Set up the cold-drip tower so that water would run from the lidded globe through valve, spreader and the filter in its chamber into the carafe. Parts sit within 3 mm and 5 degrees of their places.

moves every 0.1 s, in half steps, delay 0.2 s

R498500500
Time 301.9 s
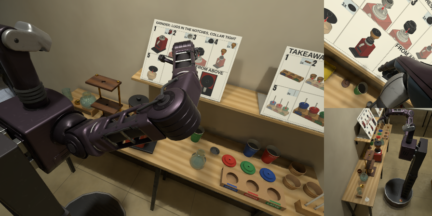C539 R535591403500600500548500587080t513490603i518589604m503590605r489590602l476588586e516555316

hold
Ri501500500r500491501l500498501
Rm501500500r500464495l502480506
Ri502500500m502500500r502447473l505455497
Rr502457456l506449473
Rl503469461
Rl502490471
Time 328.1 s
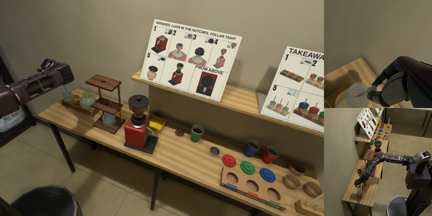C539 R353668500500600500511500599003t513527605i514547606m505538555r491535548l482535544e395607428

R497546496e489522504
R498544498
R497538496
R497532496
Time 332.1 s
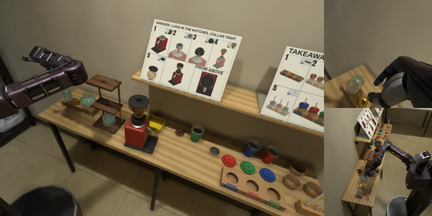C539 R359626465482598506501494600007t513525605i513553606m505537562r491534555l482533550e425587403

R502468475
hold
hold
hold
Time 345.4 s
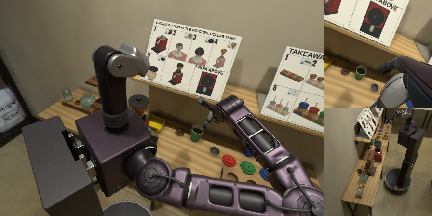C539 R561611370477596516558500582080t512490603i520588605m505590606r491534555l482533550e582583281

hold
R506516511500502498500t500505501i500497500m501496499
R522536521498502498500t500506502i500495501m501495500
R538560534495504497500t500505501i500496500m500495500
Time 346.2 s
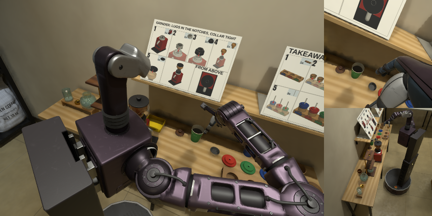C539 R570624377480597514560501580074t513497605i520581607m505585605r491534555l482533550e586589289

R560596555495508493500t500497499i500502499m500499500r500500501l500500501
R560598553495510493500t500501500i500503499m500499500
R557602551494510491500t500505501i500501500m500496501r500500498l500500498
R553604550494512491500t500499500i501504499m500499500r500500501l500500501
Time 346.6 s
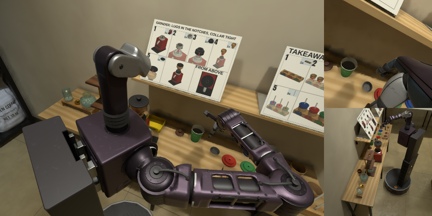C539 R583643388485598510564502576071t513498605i519581607m505583605r492534555l482533550e588597300

R550606546492512489500t500503500m500498500r500500499l500500499e497546563
R551604548492514489500t500504500i500501500m500498500r500500498l500500498
R555602551492514487500
R556598553494514489500t500494499i500499499m500503500r500500502l500500501
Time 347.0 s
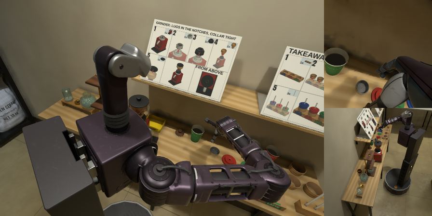C539 R596668399492600505571502570067t513502605i520584606m505580605r492534554l482533549e587607314

R551596550494512489500r500500502
R539594540496510490500e466554573
R525584526497508492500r500500501
R512566512
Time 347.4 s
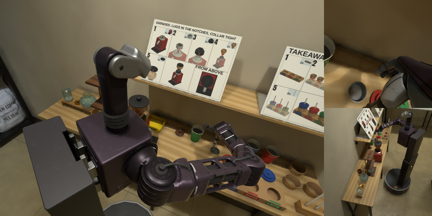C539 R605685408498600501576501565072t512498605i520582605m505582606r492534555l482533549e581619330

R503546506
R500524502
hold
hold
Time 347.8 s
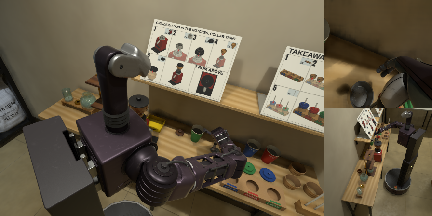C539 R608698410500600499578501563074t512496605i520583605m505583605r492534556l482533550e577626335

hold
hold
R496512501
R496526501
R496536499
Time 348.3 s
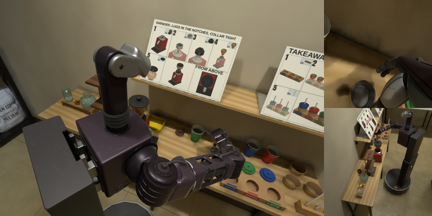C539 R608699410500600500578500563074t512496605i520583605m505583605r492534556l482533550e577626335

R496536499
R496534499
R496526501
hold
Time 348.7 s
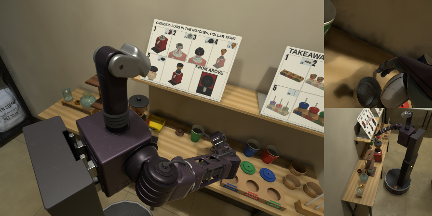C539 R608706410500600500578500563074t512496605i520583605m505583605r492534556l482533550e574631337

R498504500
hold
hold
hold
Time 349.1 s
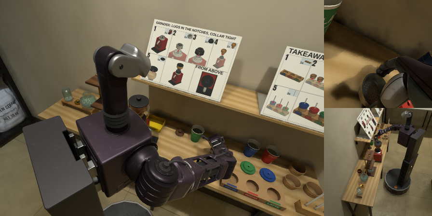C539 R608709410500600500578500563074t512496605i520583605m505583605r492534556l482533550e573633338

Rt500512500i500487500m500489500
hold
Rt500511500i500488500m500489500
Rt500502500i500499500m500493500
Rt500504500i500498500m500499499r500500499
Rt501511500i499496500m500498499r500500498l500500498
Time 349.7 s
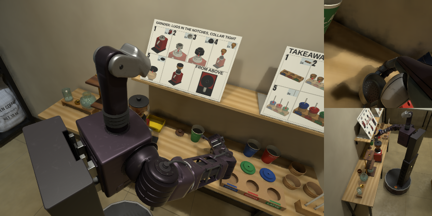C539 R608709410500600500578500563055t512504605i520572605m505572606r492534556l482533550e573633338

Rt501515500i499494500m500497499r500500497l501500498
Rm500495500
R498486498t500514499i499491500m500493499r500500498l501501498
R497464496r500500498
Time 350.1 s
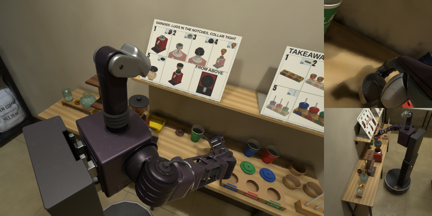C539 R608709410500600500578500563054t513506605i520572605m505573605r492534553l482533548e573633338

R493446481500498500500r500500498l500500498e534460462
R486442454500494500500r500500498l500500498e546454433
R482444428500490500500e547456409
R476446409500488502500t501514499r500500498l500500498e544456391
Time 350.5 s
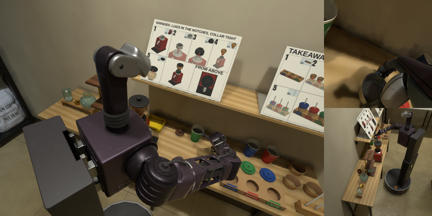C539 R607701408500600500577500563053t512506605i520572606m505572605r492534551l482534546e579626330

R473446401500488502500e535454383
R470448398500486502500
R470448398498486500500r500501499l500501499
R472448397498486500500
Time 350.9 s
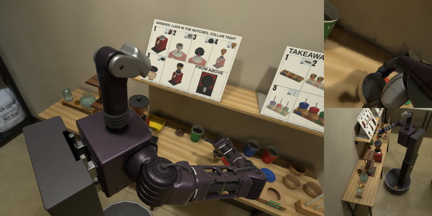C539 R603690389500600501572499569053t512506605i520572606m505572605r492534549l482534544e586618308

R472448397498486502500
R472448397498486502500
R473448399498486502500r499501499l500501500
R473450403498488500500e463464391
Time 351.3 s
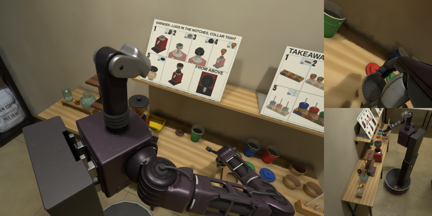C539 R598680369500600501565499576053t512506605i520572606m505572605r492534548l482534543e585610284

R475456413500488500500e459466403
R480464428500490500500e458480420
R486476452498494502500e468492445
hold
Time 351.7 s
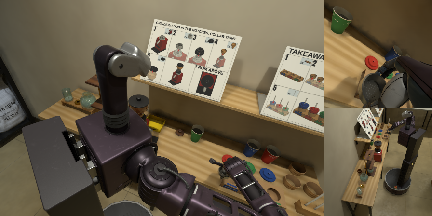C539 R594670350501600501558499581053t512506605i520572606m505572605r491535547l482535543e578604265

R497498496
R498500502500498500500
hold
R498500500500500500500
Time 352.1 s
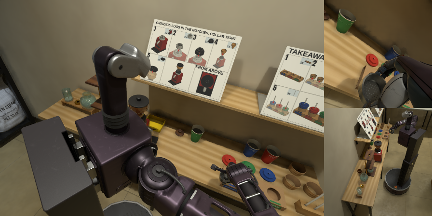C539 R592668345500600500557500582053t512506605i520572606m505572605r491535547l482535543e576604261

hold
B499503500
B496507500
B493512500
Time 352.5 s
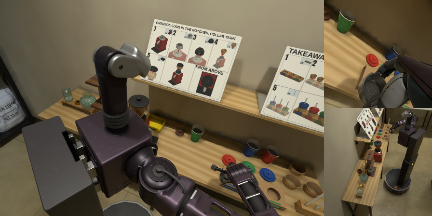C539 R592668345500600500557500582053t512506605i520572606m505572605r491535547l482535543e575604262

B490517500
B488523500
B485527500
B482532500
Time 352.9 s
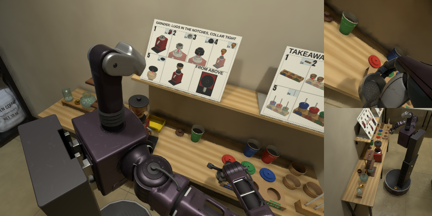C539 R586668348500600500557500582053t512506605i520572606m505572605r491535547l482535543e568604265

B480536500
B478540499
B476544499
B473549500
